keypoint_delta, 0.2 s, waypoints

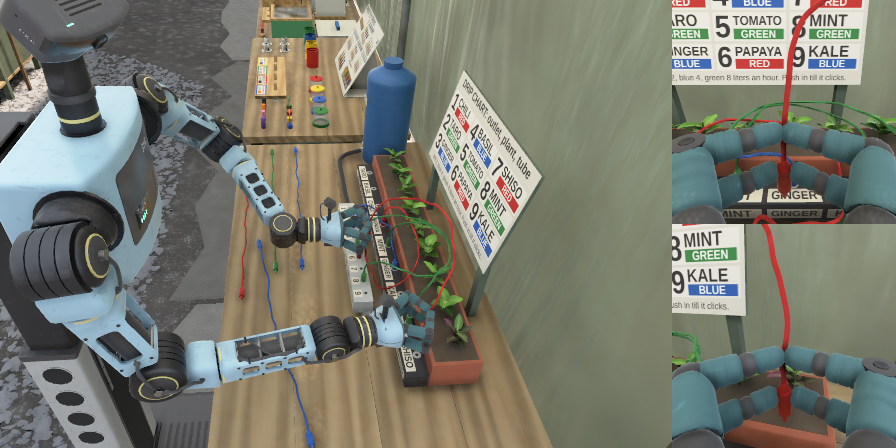R 224 763 649, 96 1 29, 29 0 -96, 0, tips 19 -7 108, 19 8 109, -19 12 108, -19 -12 108. L 120 763 918, 100 1 9, 9 1 -100, 0, tips 19 5 109, 19 -8 109, -19 -11 108, -19 12 108. Base. Camera 926, 2 63 77, 100 -3 0

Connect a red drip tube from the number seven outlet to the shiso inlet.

R495551505500499499500499499t500504497i500493495m500494496r500506496 L490550493501499502501499502t500496497i500507495m500507495r500493495 B500500500
